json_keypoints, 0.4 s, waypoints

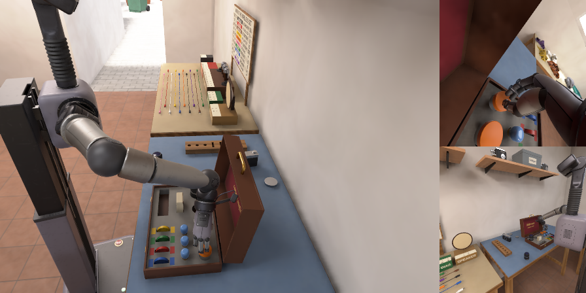R 373 -508 83, 1 2 -100, -49 -87 -2, 7, tips 13 31 103, 19 50 104, 5 51 104, -8 34 55. Base. Camera 194 -1010 803, 32 77 -56, 93 -36 4
{"arm": {"points": [372.1, -511.0, 202.6, 379.6, -496.5, 82.9, 366.4, -519.9, 82.3], "thumb": [13.2, 31.0, 102.8], "index": [19.4, 49.8, 104.2], "middle": [5.4, 51.0, 104.1], "ring": [-8.3, 33.8, 54.5]}, "base": [0.0, 0.0, 0.000]}

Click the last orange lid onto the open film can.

{"arm": {"points": [372.2, -510.8, 193.2, 381.1, -494.1, 73.6, 365.2, -522.1, 72.9], "thumb": [13.0, 26.9, 105.0], "index": [19.5, 51.6, 105.4], "middle": [5.4, 51.3, 105.3], "ring": [-8.3, 34.0, 54.6]}, "base": [0.2, 0.2, 0.000]}
